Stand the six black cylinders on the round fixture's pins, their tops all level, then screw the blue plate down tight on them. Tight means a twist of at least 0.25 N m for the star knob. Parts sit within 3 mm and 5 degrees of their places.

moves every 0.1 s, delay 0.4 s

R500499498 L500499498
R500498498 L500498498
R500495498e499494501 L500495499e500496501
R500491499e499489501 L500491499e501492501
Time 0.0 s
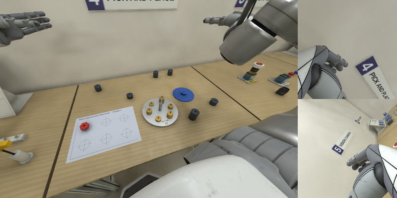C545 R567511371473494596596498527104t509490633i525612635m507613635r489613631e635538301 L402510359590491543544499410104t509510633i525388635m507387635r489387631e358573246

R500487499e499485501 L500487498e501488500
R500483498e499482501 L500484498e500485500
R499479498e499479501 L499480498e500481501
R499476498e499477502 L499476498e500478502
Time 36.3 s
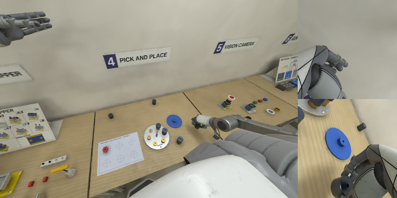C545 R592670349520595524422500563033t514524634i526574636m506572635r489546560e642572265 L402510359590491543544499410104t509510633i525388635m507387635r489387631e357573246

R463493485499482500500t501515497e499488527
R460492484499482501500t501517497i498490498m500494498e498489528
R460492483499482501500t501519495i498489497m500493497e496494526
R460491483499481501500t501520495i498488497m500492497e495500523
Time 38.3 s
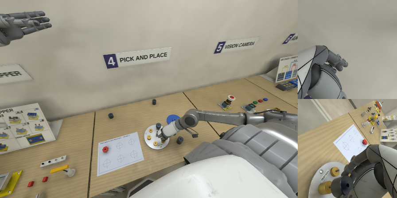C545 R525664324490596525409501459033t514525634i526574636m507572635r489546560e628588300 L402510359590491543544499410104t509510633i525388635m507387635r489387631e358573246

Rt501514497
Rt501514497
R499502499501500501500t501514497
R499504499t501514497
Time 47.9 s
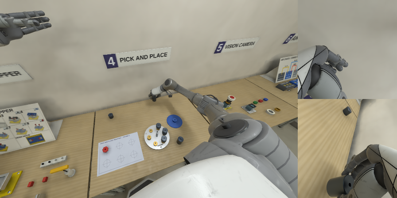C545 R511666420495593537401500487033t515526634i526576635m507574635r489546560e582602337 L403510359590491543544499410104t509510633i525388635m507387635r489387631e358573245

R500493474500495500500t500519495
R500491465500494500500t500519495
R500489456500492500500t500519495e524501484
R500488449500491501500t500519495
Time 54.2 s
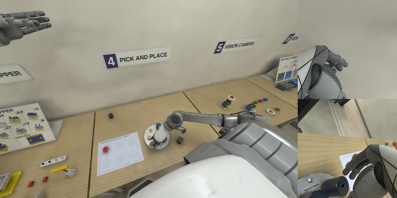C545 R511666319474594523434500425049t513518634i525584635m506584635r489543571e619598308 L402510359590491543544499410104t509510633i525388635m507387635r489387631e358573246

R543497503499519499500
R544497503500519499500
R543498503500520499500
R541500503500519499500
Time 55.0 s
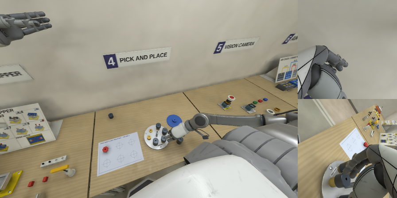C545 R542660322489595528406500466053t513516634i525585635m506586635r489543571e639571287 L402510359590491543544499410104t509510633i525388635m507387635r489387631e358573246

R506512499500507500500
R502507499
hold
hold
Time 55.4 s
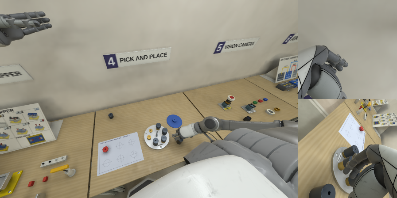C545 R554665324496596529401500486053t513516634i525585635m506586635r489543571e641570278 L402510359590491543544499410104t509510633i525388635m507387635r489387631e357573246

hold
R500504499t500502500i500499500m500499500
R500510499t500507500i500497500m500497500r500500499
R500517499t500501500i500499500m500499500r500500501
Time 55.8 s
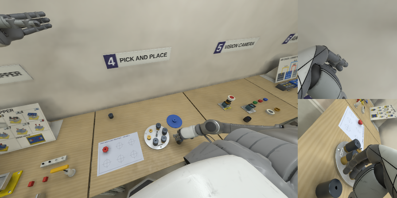C545 R554667324497596529401500489053t513516634i525585635m506586635r489543571e641571278 L402510359590491543544499410104t509510633i525388635m507387635r489387631e358573246

R500519498i500499500m500499500r500500501
R500516498
R500510499t500499500
R500505499
hold
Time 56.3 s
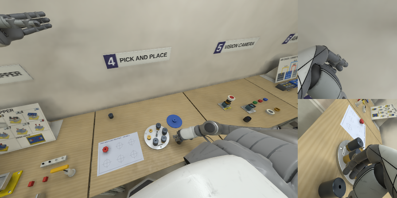C545 R554673324497596529401500489048t513519634i525584635m506584635r489543571e640577276 L402510359590491543544499410104t509510633i525388635m507387635r489387631e358573246

hold
hold
Rt501503500i500496500m500496500
Rt501505500i500495500m500495500
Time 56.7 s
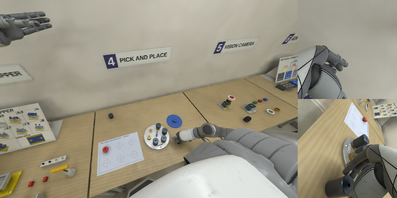C545 R554677324497596529401500489050t513518634i525583635m506584635r489543572e639580275 L402510359590491543544499410104t509510633i525388635m507387635r489387631e357573246

Ri500495500m500495500
Rt501504500i500495500m500495500
Rt501504500i500495500m500495500
Rt501504500i500495500m500495500
Rt500499500i500500499m500495500
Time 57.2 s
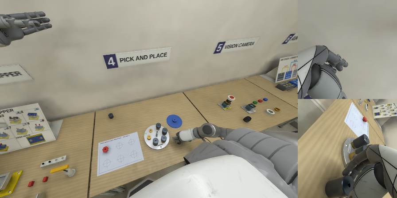C545 R554677324497596529401500489041t514522634i525579635m506579635r489543572e639580275 L402510359590491543544499410104t509510633i525388635m507387635r489387631e358573246

Rt500505499i500498499m500498499r500500499
Rt501513497i499494499m500496498r500500497
Rt502520496i499491499m500494497
Rt501514497i499493499m500494498r500500497
Rt501514497i499492498m500493498r500500497
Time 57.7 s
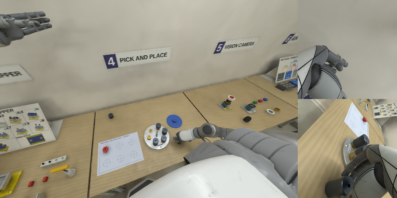C545 R554677324497596529401500489036t514523634i526575635m506574636r489543571e639580275 L402510359590491543544499410104t509510633i525388635m507387635r489387631e358573246

R500498499t501515497r500500497
R500496499t501515497r500500497
R500491499t501516497r500501497
R499485499t501516496i499491498r500501497
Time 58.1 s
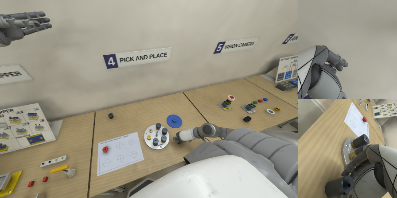C545 R554677324497596529401500489033t514525634i526575635m507574635r489543567e639580275 L402510359590491543544499410104t509510633i525388635m507387635r489387631e357573246

R499481498t501516496r500501497
R500478498t501518496m500492497
R500478499t501520495i499490497m500491497r500501498
R499482499t501520495i498489497
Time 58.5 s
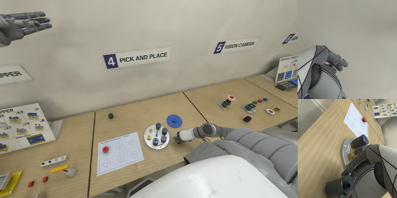C545 R554673324497596529401500489033t514525634i526574635m507574635r489544563e640577276 L402510359590491543544499410104t509510633i525388635m507387635r489387631e357573246

R499488499t501520495r500502499
Rt501520495
Rt501520495
Rt501520495
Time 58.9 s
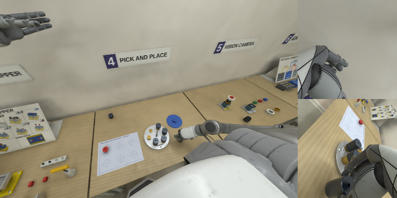C545 R554665324497596529401500489033t514525634i526574635m507574635r489545561e641569279 L402510359590491543544499410104t509510633i525388635m507387635r489387631e358573246

Rt501520495
R499496499500499500500t501520495
R496490501500497500500t501520495
R488485504500495500500t501520495e498493516
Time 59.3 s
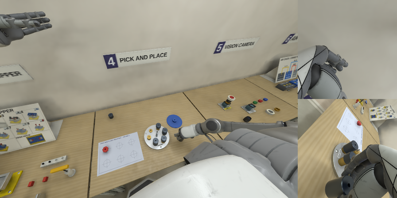C545 R554664324497596529401500489033t514525634i526574635m507574635r489547560e641567279 L402510359590491543544499410104t509510633i525388635m507387635r489387631e357573246

R479483507500493500500t501520495e494496526
R470482511500490499500t501520495e489503535
R461481515500488499500t501520495e485511540
R456480516499487500500t501520495e481520540
R455480516499486501500t501520495e477525539
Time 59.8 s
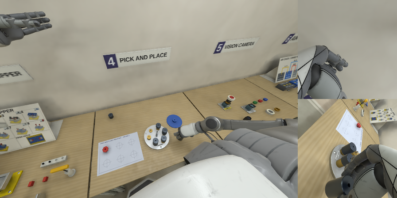C545 R551660325495596529401500484033t514525634i525574635m507574635r489547560e640565285 L402510359590491544544499410104t509510633i525388635m507387635r489387631e357573246

R455480516499486501500t501520495e474529538
R455481517499486500500t501520495
R455482517499486500500t501520495
R454484517499486500500t501520495
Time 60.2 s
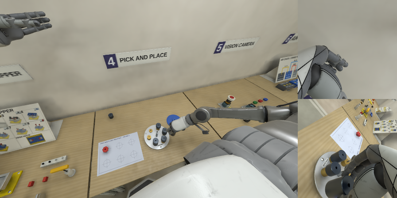C545 R535653331491596527406501467033t514525634i525574635m507574635r489547560e633572301 L402510359590491544544499410104t509510633i525388635m507387635r489387631e358573246

R457495516500486500500t501520495
R463513513500486500500t501520495
R474528509499487501500t501520495
R487534504499489501500t501520495
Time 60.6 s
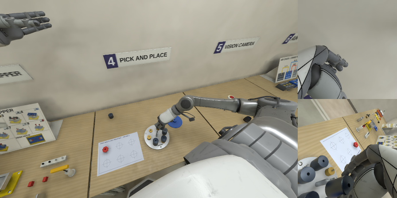C545 R516646339486596524414501448033t514525634i525574635m507574635r489547560e619584318 L402510359590491544544499410104t509510633i525388635m507387635r489387631e358573246

R497533500500491500500t501520495
R501529498501492500500t501520495
R501522498501494500500t501520495
R500515499500496500500t501520495
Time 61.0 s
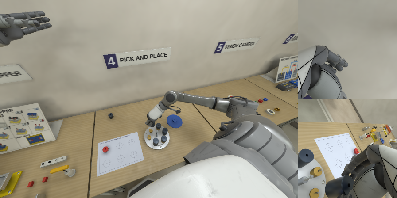C545 R502655344481596519427499431033t514525634i525574635m507574635r489547560e606596324 L403510359590491544544499410104t509510633i525388635m507387635r489387631e358573245

R500508499500497500500t501520495
R500503499t501520495
Rt501520495
Rt501520495
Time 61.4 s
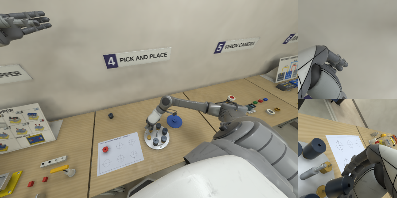C545 R502664344480596517434500425033t514525634i525574635m507574635r489547560e602602324 L403510359590491544544499410104t509510633i525388635m507387635r489387631e358573246

Rt501520495
R500500499t501520495
R501502499t501520495
R501503499t501520495
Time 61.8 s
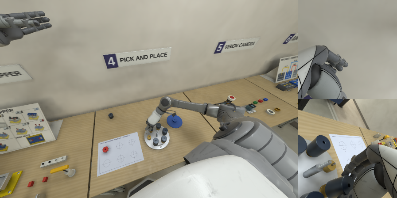C545 R502666344479596517435500424033t514525634i525574635m507574635r489547560e602602324 L403510359590491543544499410104t509510633i525388635m507387635r489387631e358573246

R500503498t501520495
R500503498t501520495
R500505498t501520495
R500507499t501520495i499489497
R500507499t501520495
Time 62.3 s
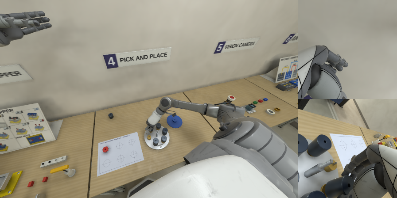C545 R502667344479596517435500424033t514525634i525574635m507574635r489547560e602603323 L403510359590491543544499410104t509510633i525388635m507387635r489387631e358573246

R501506499t501520495
R501504499t501520495
R500502499t501520495
Rt501520495
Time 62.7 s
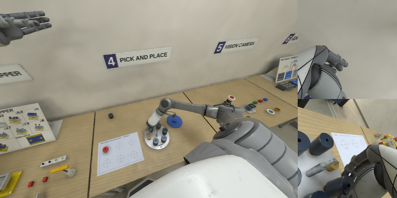C545 R502670344479596517435499424033t514525634i526574635m507574635r489547560e601604323 L403510359590491543544499410104t509510633i525388635m507387635r489387631e358573246

Rt501520495
Rt501520495
Rt501520495
Rt500510498i499495499m500496499
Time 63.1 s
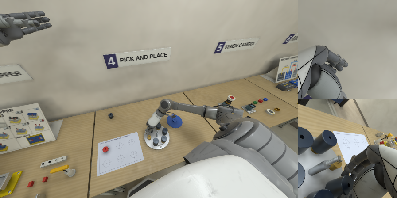C545 R502672344479596517435499424033t514525634i526574635m507574635r489547560e601605322 L403510359590491543544499410104t509510633i525388635m507387635r489387631e358573246

Rt500499500i500499500m500499500
Ri500501500m500501500
hold
Rt500500499i500501500m500501500
Rt500499500i500501500m500501500
Rt499496500i500505500m500505500
Rt499495500i500507500m500508500r500498505
Rt500497500i499505500m500506500
Rm500502500r500499506
R500497498r500499506
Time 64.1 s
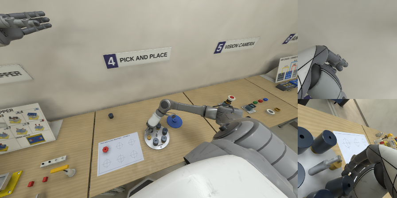C545 R502672344479596517435500424042t514521634i526579635m507579635r489547560e601605322 L403510359590491543544499410104t509510633i525388635m507387635r489387631e358573246

R500493498r500499505
R500488499
R500482500r500499502
R494481502500502500500t500497500i500503500m500503500
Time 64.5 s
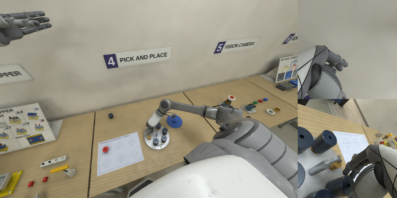C545 R502672344479596517435500424048t513519634i525582635m507583636r489545568e601605322 L403510359590491543544499410104t509510633i525388635m507387635r489387631e358573246

R482483505501504500500
R469490510501505501500
R457497515502507501500
R450502518502508501500
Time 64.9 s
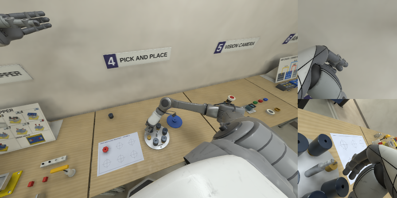C545 R501666344480596517435500424049t513518634i525583635m507583636r489543571e602602324 L403510359590491543544499410104t509510633i525388635m507387635r489387631e358573246

R448503518502509501500
R448504518502509502500
R448504518503509502500
R448505518503508502500
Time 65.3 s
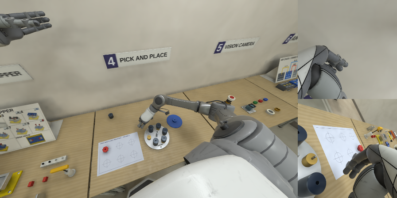C545 R485664351481596521428501431053t513516634i525585635m507586636r489543572e589605331 L403510359590491544544499410104t509510633i525388635m507387635r489387631e358573246

R448504518503508502500
R449504518503509502500
R449505518503509502500
R448505518503509502500
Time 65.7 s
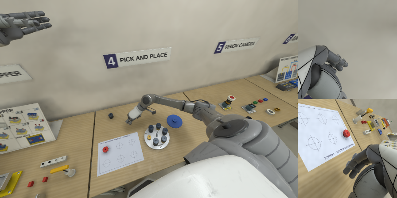C545 R460667360482595526419501441053t513516634i525585635m507586636r489543572e570610336 L403510359590491544544499410104t509510633i525388635m507387635r489387631e358573246

R448504518503509502500
R451504518503509501500
R454504516503508501500
R459503514503507502500
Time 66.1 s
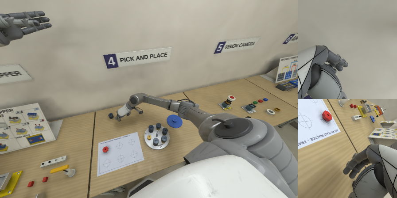C545 R441669367483594530413501451054t513516634i525585635m507586636r489543572e550611338 L403510359590491544544499410104t509510633i525388635m507387635r489387631e358573245

R467503512502506502500
R475502509502505501500
R482501507502503501500
R489500504502502501500
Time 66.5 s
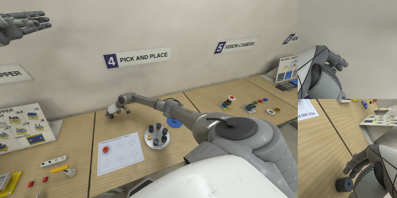C545 R422671375486593534408501461054t513516634i525585635m507586636r489543572e529609338 L403510358590491544544499410104t509510633i525388635m507387635r489387631e358573245

R496499501
hold
hold
hold
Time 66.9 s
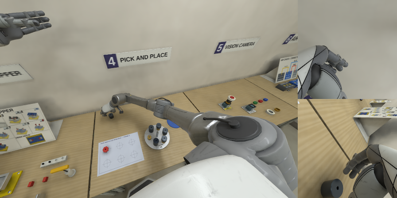C545 R413672378487592536406500466054t513516634i525585635m507586636r489543572e519607337 L403510358590491544544499410104t509510633i525388635m507387635r489387631e359573245

hold
hold
R503499500
hold
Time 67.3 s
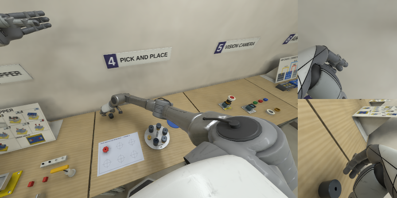C545 R413672378487592537406500466054t513516634i525585635m507586636r489543572e519607337 L403510358590491543544499410104t509510633i525388635m507387635r489387631e358573245

R502498499
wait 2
R502504499t500502500i500498500m500498500
R502510499t500505500r500500499
R502517499t500502500i500499500r500501500
R501519499
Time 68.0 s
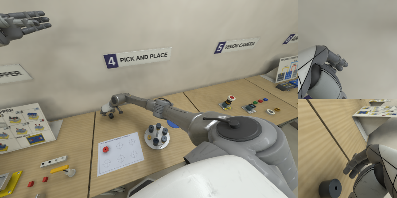C545 R413672378487592537406500466054t513516634i525585635m507586636r489543572e519607337 L403510358590491543544499410104t509510633i525388635m507387635r489387631e358573245

R502516499
R501509499
R501503499r500499500
hold
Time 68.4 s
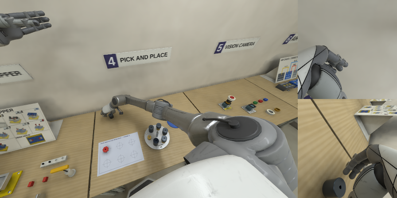C545 R413677378487592537406500466049t513519634i525584635m507584636r489544571e516609334 L403510358590491543544499410104t509510633i525388635m507387635r489387631e358573245

hold
hold
hold
Rt500501500i500499500m500498500
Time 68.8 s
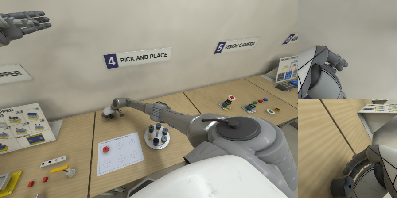C545 R413681379487592537406500466049t513518634i525584635m507584636r489543572e515610333 L403510358590491543544499410104t509510633i525388635m507387635r489387631e358573245

Rt501504500i500495500m500495500
Rm500495500
Rt501504500i500495500m500495500
Rt501503500i500495500m500495500
Rt500503500i500495500m500495500
Rt500503500i500495500m500495500
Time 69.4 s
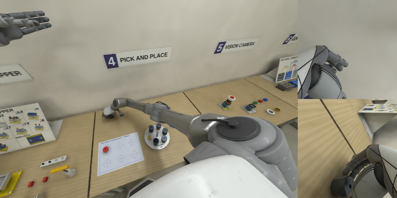C545 R413681379487592537406500466041t514521634i525579635m507579636r489543571e515610333 L403510358590491543544499410104t509510633i525388635m507387635r489387631e358573245

Rt499500500i500499500m500499500
Rt500508499i500497499m500497498r500500499
Rt501516497i499494498m500494497r500500497
Rt502521495i499491498m500491497r500500497
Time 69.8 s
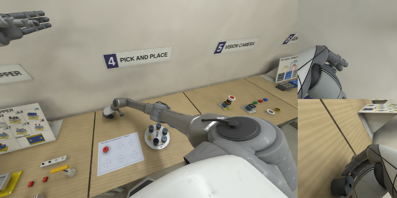C545 R413681379487592537406500466036t514523634i525575636m507574636r489543571e515610333 L403510358590491543544499410104t509510633i525388635m507387635r489387631e358573245

Rt501519495r500500497
Rt501520495i499490498m499490497r500500497
R502496499t501519496r500500497
R502494499t501519496r500500497
R502488499t501519496r500501497
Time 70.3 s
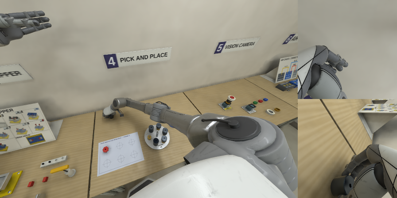C545 R413681379487592537406500466033t514525634i526575635m507574635r489543568e515610333 L403510358590491543544499410104t509510633i525388635m507387635r489387631e358573245

R501482499t501519495r500501497
R501477499t501520495r500501497
R501476499t501520495r500501498
R502479499t501519495
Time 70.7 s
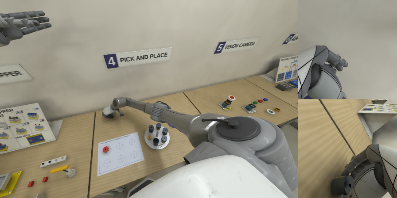C545 R413679379487592537406500466033t514525634i526575635m506573635r489543564e516610334 L403510358590491543544499410104t509510633i525388635m507387635r489387631e358573245

R501484499t501519495r500502499
R502491499t501519495
Rt501519495
Rt501519495
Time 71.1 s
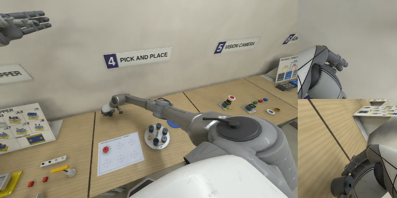C545 R413671378487592537406500466033t514525634i526575635m506573635r489545561e519607337 L403510358590491543544499410104t509510633i525388635m507387635r489387631e358573245

R501498499t501519495
Rt501519495
Rt501519495i499489497
R504498497t501519495
R511498493500499500500t501519495e508506498
R520497489500498500500t501520495i498490498
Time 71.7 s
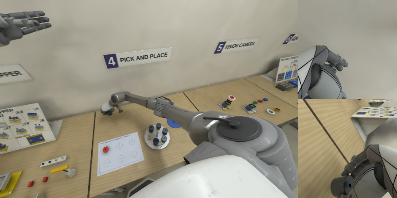C545 R413669379487592537406500466033t514525634i526575635m506573635r489547560e520606338 L403510358590491543544499410104t509510633i525388635m507387635r489387631e358573245

R529497484500497500500t501520495m500491497
R537496479499497500500t501520495
R545496475499496500500t501520495
R550495472499495500500t501520495
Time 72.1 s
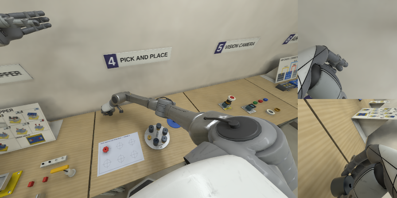C545 R418668375486592537407500464033t514525634i526574635m506573635r489547560e525608338 L403510358590491543544499410104t509510633i525388635m507387635r489387631e359573245

R551496470499495499500t501520495
R550496470499495499500t501520495
R550496471499495499500t500520495
R550496471499495499500t500520495
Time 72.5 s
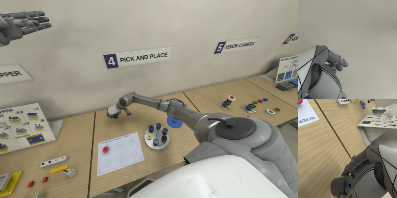C545 R434667366484592536408500460033t514525634i525575636m507573635r489547560e546612338 L403510358590491543544499410104t509510633i525388635m507387635r489387631e358573245

R551496471499495499500t500520495
R550496471498495500500t500520495
R551496471498495500500t500520495
R550496470499495499500t500520495
